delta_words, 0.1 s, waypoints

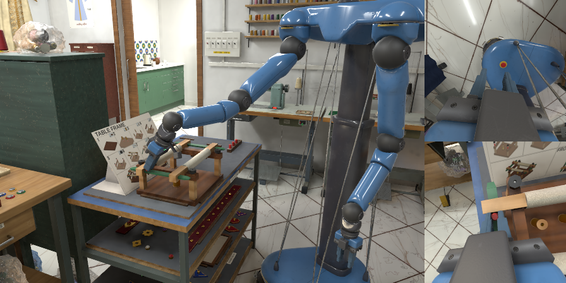R -250 487 1206, -47 86 20, 39 0 92, 14. L 542 869 1119, 0 100 0, -60 0 80, 38. Base. Camera 1436, 0 30 95, 100 0 0

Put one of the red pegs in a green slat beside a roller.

R down 2 tipnear 1 open 17 L right 0 tipaway 0 B500500500
